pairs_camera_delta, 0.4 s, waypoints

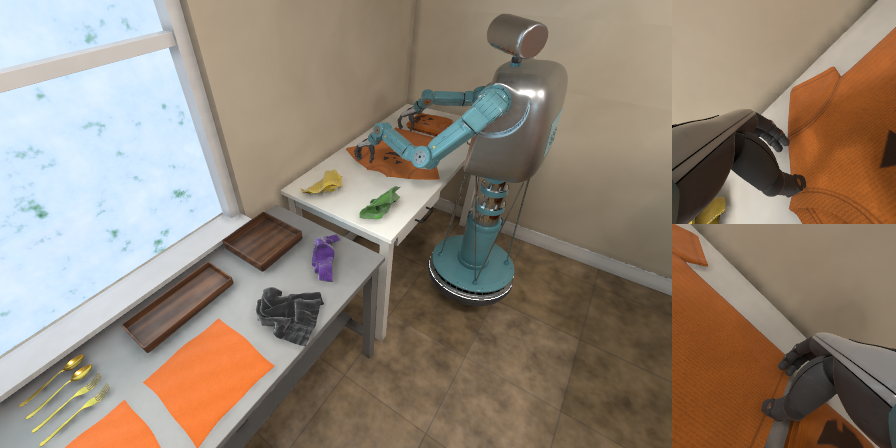R 415 -570 2065, 4 76 65, -79 -37 48, 50, tips 15 14 124, 21 79 125, 4 80 125. L 153 -338 1811, 4 76 65, 79 37 -48, 49, tips 15 -15 124, 21 -79 125, 4 -79 125. Base. Camera 1759, -4 -76 -65

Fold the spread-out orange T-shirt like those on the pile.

R: position x=+1 y=+10 z=+8 thumb thumb_x=+0 thumb_y=+0 thumb_z=+0 index index_x=+0 index_y=+0 index_z=+0 middle middle_x=+0 middle_y=+0 middle_z=+0 | L: position x=+10 y=+2 z=+17 thumb thumb_x=+0 thumb_y=+0 thumb_z=+0 index index_x=+0 index_y=+0 index_z=+0 middle middle_x=+0 middle_y=+0 middle_z=+0
